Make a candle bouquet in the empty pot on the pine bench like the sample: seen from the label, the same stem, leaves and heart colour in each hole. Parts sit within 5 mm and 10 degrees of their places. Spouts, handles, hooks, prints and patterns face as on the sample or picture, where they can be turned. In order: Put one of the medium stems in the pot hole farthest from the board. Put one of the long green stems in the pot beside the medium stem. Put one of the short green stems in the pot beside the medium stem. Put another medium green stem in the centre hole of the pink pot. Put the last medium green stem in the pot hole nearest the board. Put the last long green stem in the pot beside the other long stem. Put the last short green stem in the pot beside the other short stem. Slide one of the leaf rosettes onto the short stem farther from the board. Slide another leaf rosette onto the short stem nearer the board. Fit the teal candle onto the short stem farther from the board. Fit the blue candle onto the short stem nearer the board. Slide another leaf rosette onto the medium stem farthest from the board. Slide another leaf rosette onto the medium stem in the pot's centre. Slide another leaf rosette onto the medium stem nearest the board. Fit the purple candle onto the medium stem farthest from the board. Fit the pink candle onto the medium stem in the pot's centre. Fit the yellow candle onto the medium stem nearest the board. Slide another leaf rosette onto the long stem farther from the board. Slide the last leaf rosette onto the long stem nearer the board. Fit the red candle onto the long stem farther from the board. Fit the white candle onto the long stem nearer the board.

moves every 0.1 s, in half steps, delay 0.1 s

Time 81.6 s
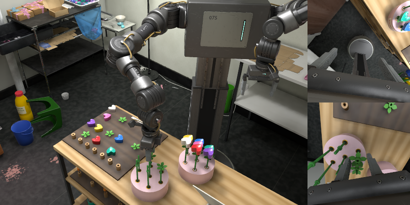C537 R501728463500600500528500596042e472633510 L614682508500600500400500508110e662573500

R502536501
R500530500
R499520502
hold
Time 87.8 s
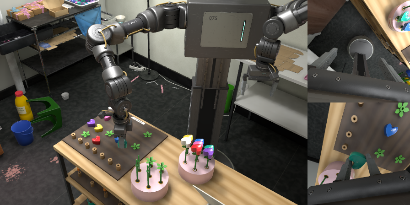C537 R476728480500600500513500599037e451629527 L614682508500600500400500508110e662574501

R617466421500544500500e587490416
R616472418500544500500e596498419
R615476420500544500500e601504423
R606488427498540499500e596506436
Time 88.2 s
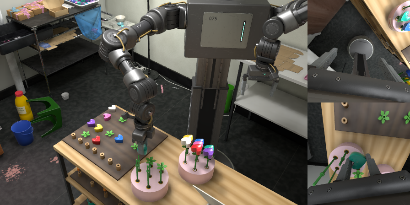C537 R499722464500600500542500591037e469628511 L614682508500600500400500508110e662573501

R590500441498532499500
R558512461498522499500
R532518478500512500500
R510516491
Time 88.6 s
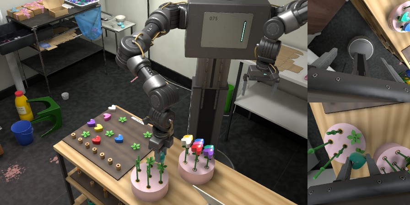C537 R512723455500600500557500582037e483631503 L614682508500600500400500508110e662574501

hold
hold
hold
hold
R502506501
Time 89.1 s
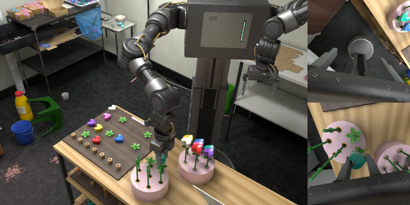C537 R512724455500600500557500582037e484632503 L614682508500600500400500508110e662574501

R501512503
R501520503
R500522500
R500524500
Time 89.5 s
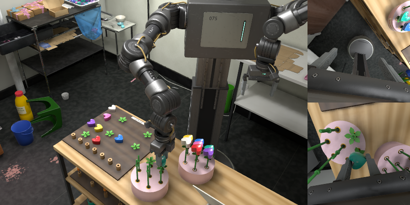C537 R513728455500600500557500582037e485634503 L614682508500600500400500508110e662574501

R500524500
R499520502
hold
hold
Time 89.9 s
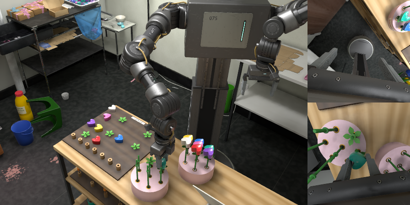C537 R513730455500600500557500582037e485636503 L614682508500600500400500508110e662574501

R500504500500500500509
R500500500500500500512
hold
hold
hold
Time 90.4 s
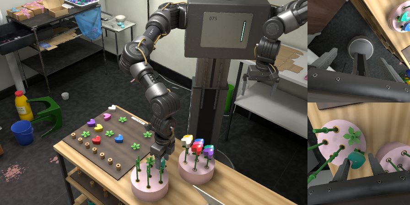C537 R513730455500600500557500582049e485636503 L614682508500600500400500508110e662574501

hold
hold
R500498500
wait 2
R500476500
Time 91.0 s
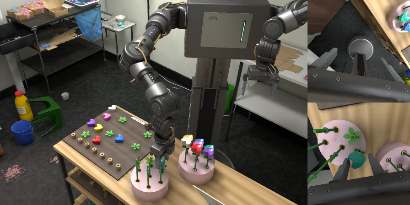C537 R513730455500600500557500582049e485636503 L614682508500600500400500508110e662574501

R496454505500498500500
R482442523500486500500
R462454547501468498500
R437476574501448498500e410464549
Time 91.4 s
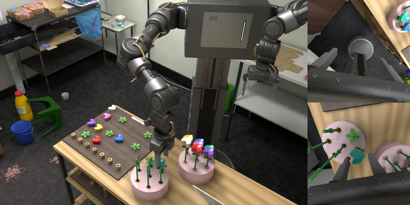C537 R511722458500600500552500585049e478629506 L614682508500600500400500508110e662574501

R421500593500432500500
R413520608502424501500
R414528606502422501500
R414532604503422499500
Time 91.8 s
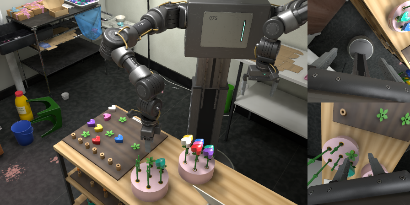C537 R495722476500600500509500600049e459626520 L613682508500600500400500508110e662573500

R417534603501424498500
R417538603500424500500
R417542603500424500500
R418550599500426500500
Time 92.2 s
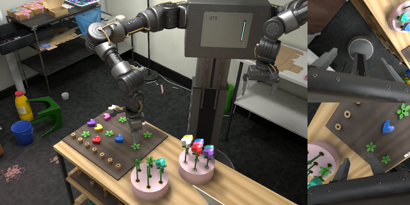C537 R479729495500600500458500591049e443629538 L614682508500600500400500508110e662573500

R426556591500432500500
R441564574500446500500e467532569
R457566554500462500500e483538545
R476556529500480500500
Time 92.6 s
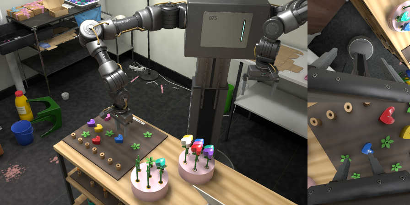C537 R465741512500600500425500566049e436635551 L613682508500600500400500508110e662574501

R489540513
R497520501
hold
hold
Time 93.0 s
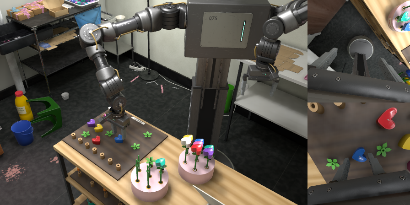C537 R463748515500600500421500562049e436637552 L614682508500600500400500508110e662574501

hold
R500500500
R500504500
R500522500
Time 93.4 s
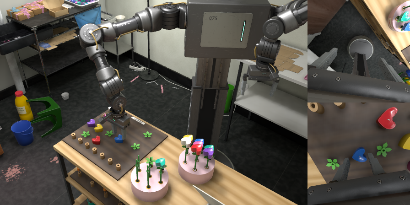C537 R463748515500600500421500562049e436637552 L614682508500600500400500508110e662574501

R502538501
R502538501
R500522500
R500508500
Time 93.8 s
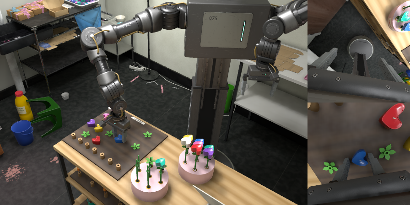C537 R463754515500600500421500562049e437641550 L614682508500600500400500508110e662574501

hold
hold
R500500500500500500482
hold
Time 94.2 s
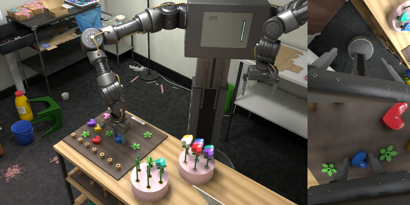C537 R463754515500600500421500562049e438641550 L614682508500600500400500508110e662574501

hold
hold
hold
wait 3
R500484500
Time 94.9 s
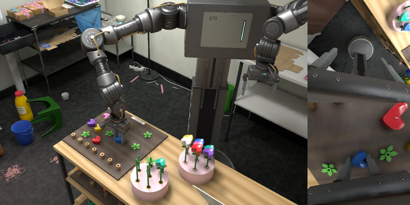C537 R463755515500600500421500562037e438641550 L614682508500600500400500508110e662574501

R503464497500496500500
R512432485500488500500
R523412468502476501500e502454484
R542404443502452501500e514446458
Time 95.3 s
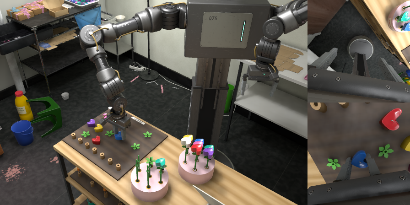C537 R465743512500600500417501555037e437635551 L613682508500600500400500508110e662573501

R558416424502432501500e531450433
R569430407500416500500
R575444396500408500500
R576456394500404500500
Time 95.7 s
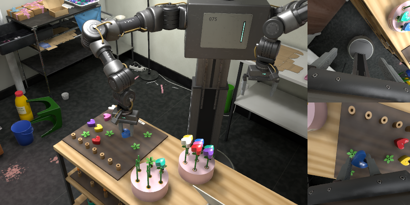C537 R477729495500600500400500506037e445627535 L614682508500600500400500508110e662574501

R578462393500402500500
R578468393500402500500e588470408
R578474395500404500500e597474411
R569486407500416500500e591480426
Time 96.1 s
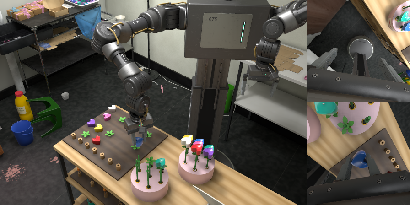C537 R492723475500600501417500444037e462622517 L614682508500600500400500508110e662574501

R558498422498430499500
R537512448498454499500
R520516471498474499500
R506514491
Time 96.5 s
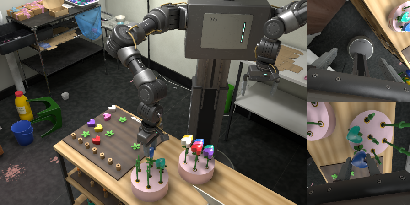C537 R501724463500600500442500419037e474622508 L614682508500600500400500508110e662574501

hold
hold
hold
hold
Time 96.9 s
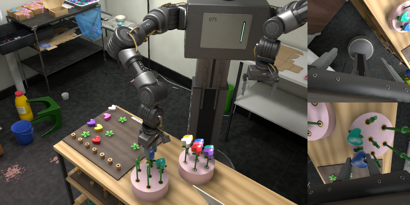C537 R501724463500600500443500418037e475622508 L614682508500600500400500508110e662574501

R500506500
R498514499
R498520499
R500522500
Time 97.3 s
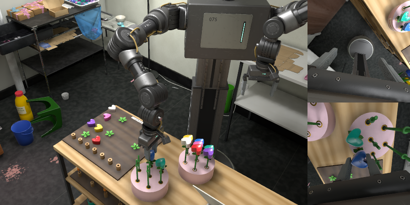C537 R501726463500600500443500418037e475624508 L614682508500600500400500508110e662574501

R502524501
R502524501
R499518502
hold
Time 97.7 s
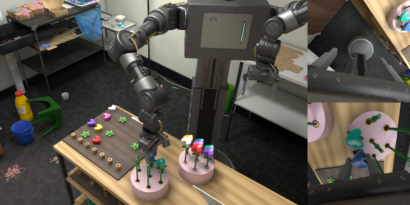C537 R501730463500600500443500418037e476626507 L614682508500600500400500508110e662574501

hold
R499508502502500501500
hold
R500508500
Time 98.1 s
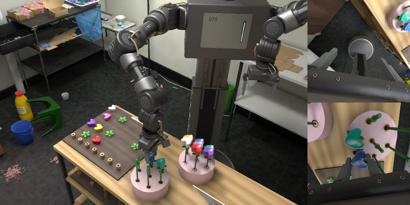C537 R501730463500600500443500418037e476626507 L614682508500600500400500508110e662574501

hold
R499508502500500500509
R499506502
R499502502500500500512
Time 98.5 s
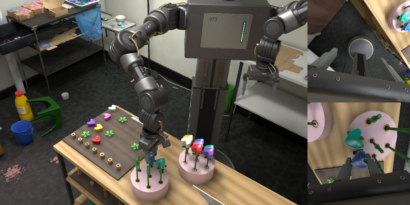C537 R501730463499600500443499418037e476626507 L614682508500600500400500508110e662574501

R500500500
hold
hold
hold
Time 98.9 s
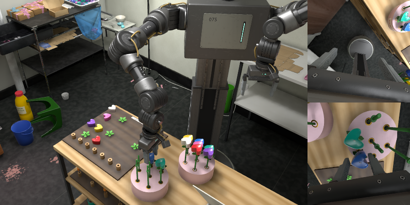C537 R501730463499600500443500418049e476626507 L614682508500600500400500508110e662574501

hold
hold
R500496500
R500476500
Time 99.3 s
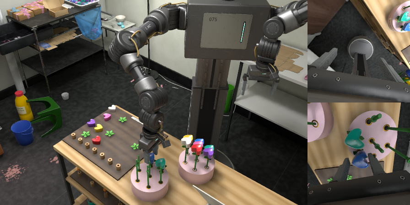C537 R501730463499600500443500418049e476626507 L614682508500600500400500508110e662574501

R500454506501502498500
R499444530501508498500
R497452563500518500503
R493476600500530500500
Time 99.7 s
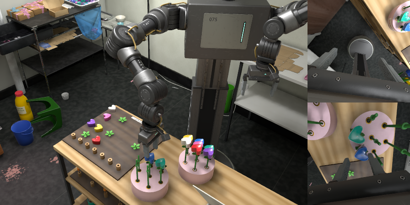C537 R501721468500600500438500421049e470620511 L614682508500600500400500508110e662574501

R490500625500538500500
R489522638502542501500e434512554
R492530636502542501500
R493540635503542499500
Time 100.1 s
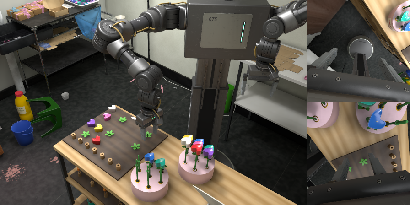C537 R499723493500600500420499441052e457621522 L613682508500600500400500508110e662574501

R494550631501540498500
R493564622500538500500
R495576607500532500500e471574540
R495584580502524501500e481578531
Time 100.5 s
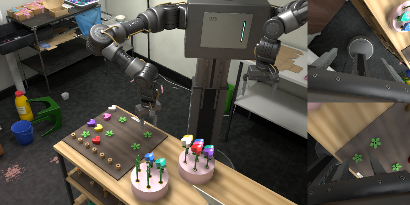C537 R498735517500600500407500463052e448633531 L614682508500600500400500508110e662574501

R497582552500514500500
R499566525500508500500
R500544511
R502522501
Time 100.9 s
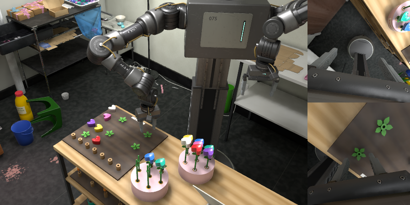C537 R497748524500600500405500470052e448644534 L614682508500600500400500508110e662574501

hold
hold
R500500500
hold
R500510500
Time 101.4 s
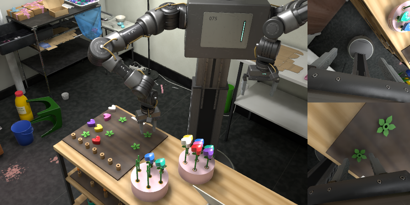C537 R498749524500600500405500470052e448644534 L614682508500600500400500508110e662574501

R500528500
R502536501
R500528500
R500514500
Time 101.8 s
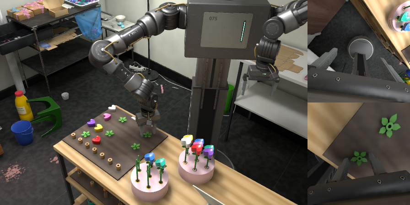C537 R498755524500600500405500470052e449648534 L614682508500600500400500508110e662574501

R500506500
hold
hold
R500498500500500500487
hold
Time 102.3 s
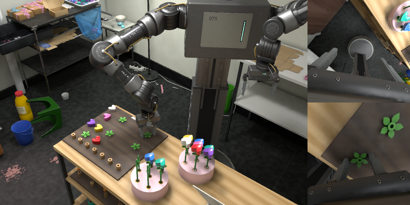C537 R498756524500600500405500470052e449649534 L614682508500600500400500508110e662574501

hold
hold
hold
hold
R500482500
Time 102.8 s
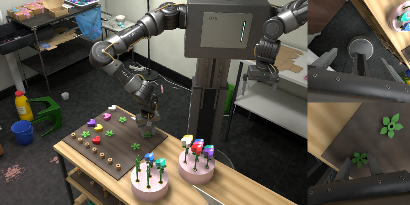C537 R498755524500600500405500470042e449649534 L614682508500600500400500508110e662574501

R501458496
R505422483
R508398464500502500500e499426480
R511390433500506500500
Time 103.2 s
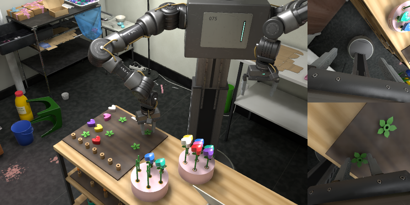C537 R498745522500600500405500470042e448640533 L613682508500600500400500508110e662574501

R516398405502510501500
R521418379502512501500
R524438368502514501500
R524454361500514500500e558462439
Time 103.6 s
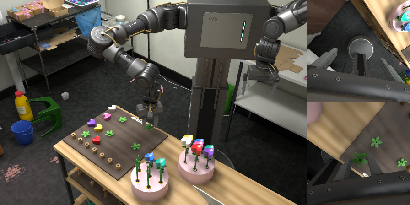C537 R501727503500600500403500476042e454628524 L614682508500600500400500508110e662574501

R523460359500514500500e570470437
R524462357497514501500e576474437
R525466359497514501500e584482438
R524466357497514501500
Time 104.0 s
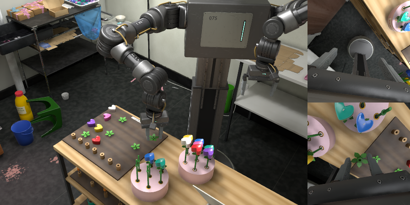C537 R505720479500600501401501485042e465623514 L614682508500600500400500508110e662574501

R523470359499514502500
R522482373499514502500
R518496393497510501500
R511512427497506501500
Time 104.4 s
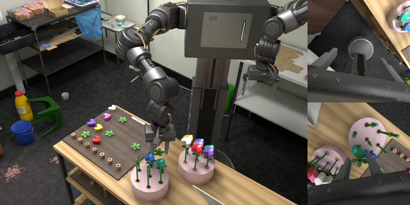C537 R511714449500600501400500495042e491623500 L614682508500600500400500508110e662574501

R503520458
R500518485500502500500
R497508497
R498502499
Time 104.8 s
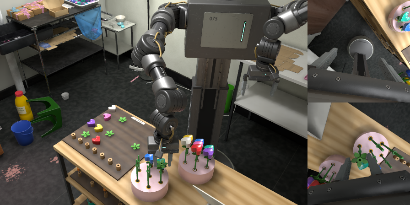C537 R512716441500600500400500498042e499626498 L614682508500600500400500508110e662574501

hold
hold
R500506500
R499514502
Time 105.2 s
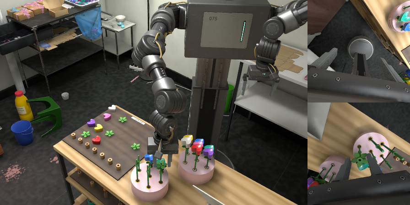C537 R512717441500600500400500498042e499627498 L614682508500600500400500508110e662574501

R499522502
R500528500
R500534500
R500536500
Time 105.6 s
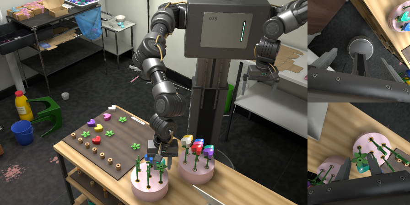C537 R512722441500600501400500498042e500630497 L614682508500600500400500508110e662574501

R500530500
R500518500
R500506500
R499502502
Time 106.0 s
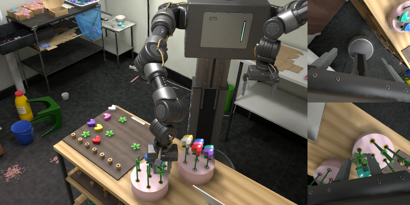C537 R512726441500600500400500498042e501633497 L614682508500600500400500508110e662574501

hold
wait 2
R500502500500500500510
R500502500500500500509
hold
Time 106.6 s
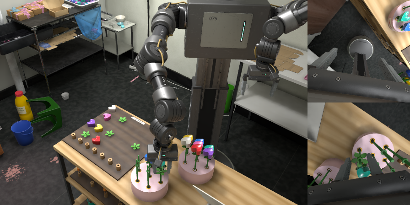C537 R512726441500600500400500497043e501633497 L614682508500600500400500508110e662574501

hold
hold
hold
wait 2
R500492500
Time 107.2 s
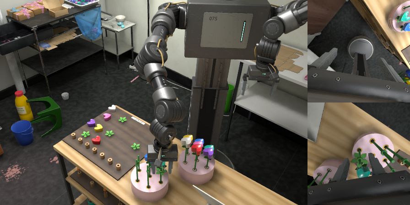C537 R512726441500600500400500497051e501633497 L614682508500600500400500508110e662574501

R500482500
R500464500
R498452506
R483446526
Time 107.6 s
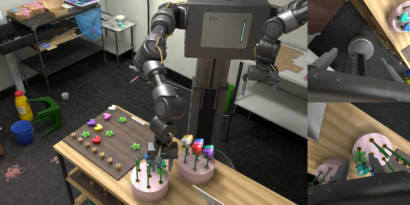C537 R512720441500600500400500497051e499629498 L614682508500600500400500508110e662574501

R463452552500502500500
R438474581500506500500
R423498603500508500500
R417518614500506500500e368494575
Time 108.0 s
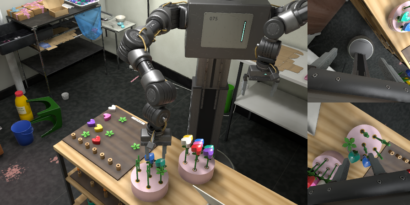C537 R502715455500600500400500501051e477623506 L614682508500600500400500508110e662574501

R419524614500506500500
R421528613503506499500
R421530613503508499500
R420530611500508500500
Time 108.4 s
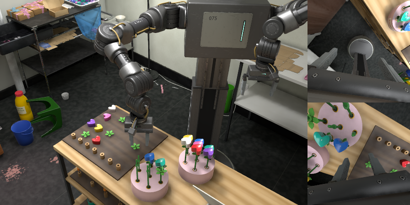C537 R486720477500600500400500505051e455624523 L614682508500600500400500508110e662574501

R420530612500508500500
R419532614500506500500
R419532614503506499500
R420534611502506501500
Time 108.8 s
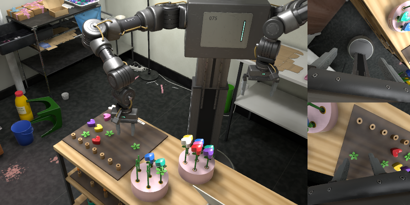C537 R472726496500600499400500509051e443627538 L614682508500600500400500508110e662574501

R424538608502508501500e452514606
R427552605500508500500e461514601
R431564595500506500500
R445572575500504500500
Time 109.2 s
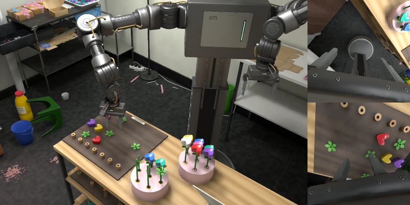C537 R455736519500600500401500515051e432631563 L614682508500600500400500508110e662574501

R463572550e492532536
R481560527e500530511
R494544510
R500522500
